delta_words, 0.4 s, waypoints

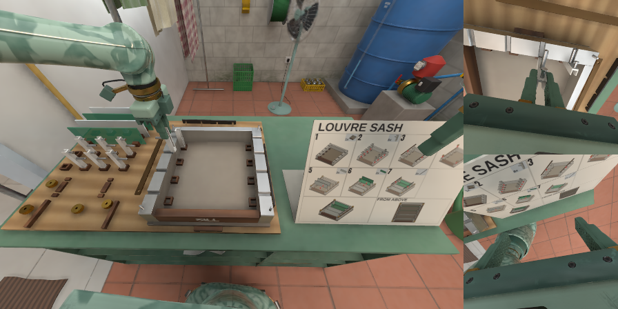R 388 187 168, 1 100 -1, 99 -1 -10, 110. L -198 310 347, 0 100 1, 7 -1 100, 14. Base. Head 5 50. Camera 1246, 0 77 64, 100 0 0

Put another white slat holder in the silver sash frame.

R left 1 tipaway 0 L right 7 down 48 ccw 3 close 14 B500500500
